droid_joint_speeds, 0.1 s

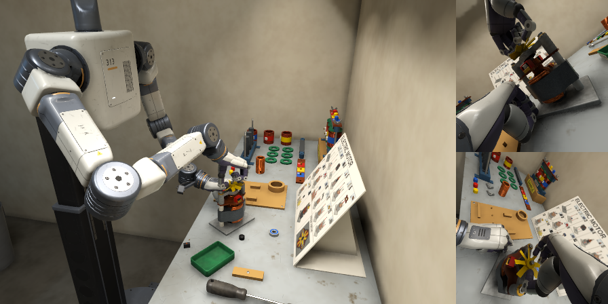R joints 49 27 -76 109 33 -64 31, 468 22 145, 4 -4 -100, 68 74 0, 19, tips 17 23 106, 17 70 108, 6 43 75, -10 40 66, -22 39 60. L joints -5 26 -48 96 -74 -37 99, 462 92 19, 62 -11 -78, -77 13 -63, 0, tips 21 -44 81, 19 -47 124, 6 -44 75, -10 -40 66, -22 -39 59. Torso joints 905. Base. Camera 668 -846 644, -22 89 -39, 97 24 -1

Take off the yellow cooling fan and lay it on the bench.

[0.00, 0.00, 0.00, 0.00, 0.00, 0.00, 0.00, 0.88, 0.000, 0.000, 0.000, 0.000, 0.000, 0.000, 0.000, 0.000, 0.000, 0.000, 0.000, 0.000, 0.000, 0.000, 0.000, 0.00, 0.00, 0.00, 0.00, 0.00, 0.00, 0.00, 1.00, 0.000, 0.000, 0.000, 0.000, 0.000, 0.000, 0.000, 0.000, 0.000, 0.000, 0.000, 0.000, 0.000, 0.000, 0.000, 0.000, 0.000, 0.000, 0.00]
